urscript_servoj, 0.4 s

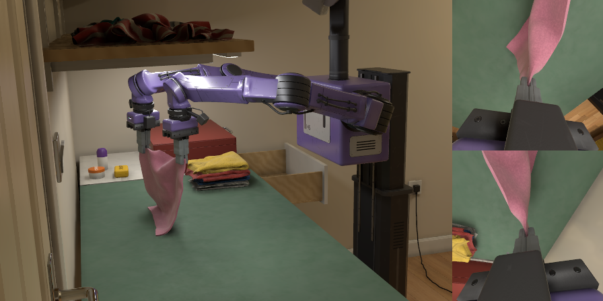R joints 109 1 53 31 -21 -109 -55, 673 -130 1002, 4 -10 -99, 91 41 0, 4. L joints 110 17 74 67 -35 -105 14, 592 70 1003, 1 -4 -100, -91 -41 1, 4. Torso joints 703. Base. Camera 921 1683 1398, -27 -94 -22, -96 28 -4
servoj([1.8999, 0.0092, 0.9283, 0.5436, -0.3642, -1.8950, -0.9614]) # right
rq_move(244) # right
servoj([1.9162, 0.2951, 1.2938, 1.1632, -0.6031, -1.8331, 0.2461]) # left
rq_move(244) # left
set_torso([0.703])
set_base([0.000, 0.000, 0.0000])

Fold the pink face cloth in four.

servoj([2.0165, 0.1387, 0.9100, 0.8613, -0.4091, -1.7527, -0.8823]) # right
rq_move(255) # right
servoj([1.9518, 0.3624, 1.2853, 1.3067, -0.6382, -1.7958, 0.2729]) # left
rq_move(255) # left
set_base([0.000, 0.000, 0.0003])
